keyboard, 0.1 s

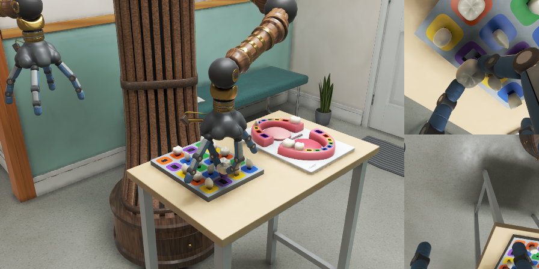R -505 457 1247, 0 100 0, 99 0 13, 195, tips 0 -110 179, 109 0 179, 0 109 179, -109 0 179. L 52 615 1072, 0 100 0, -65 0 76, 31, tips 0 24 178, 132 0 168, 0 -26 178, -130 0 170. Base. Camera 689, -1 43 90, 100 2 0

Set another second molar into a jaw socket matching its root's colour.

L> x15 index -3 0 2 ring 4 0 3
